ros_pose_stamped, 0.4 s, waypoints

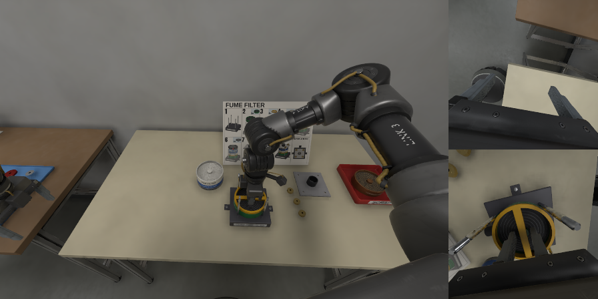R 451 -198 933, 0 0 -100, -96 27 0, 30. L 501 470 1012, 0 0 -100, 96 -28 0, 110. Base. Camera 130 -20 1519, 70 -17 -69, -24 -97 0
right_pose: {position: {x: 0.4506, y: -0.1982, z: 0.9331}, orientation: {x: -0.605, y: 0.796, z: 0.000, w: 0.002}}
right_gripper: {position: 0.0298}
left_pose: {position: {x: 0.5012, y: 0.4695, z: 1.0120}, orientation: {x: -0.801, y: -0.599, z: -0.001, w: 0.001}}
left_gripper: {position: 0.1100}
base: {forward: 0.0000, left: 0.0000, turn_left: 0.000}

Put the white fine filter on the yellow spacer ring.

right_pose: {position: {x: 0.4505, y: -0.1980, z: 0.9553}, orientation: {x: -0.605, y: 0.796, z: -0.001, w: 0.002}}
left_pose: {position: {x: 0.5010, y: 0.4698, z: 1.0121}, orientation: {x: -0.801, y: -0.599, z: -0.002, w: 0.001}}
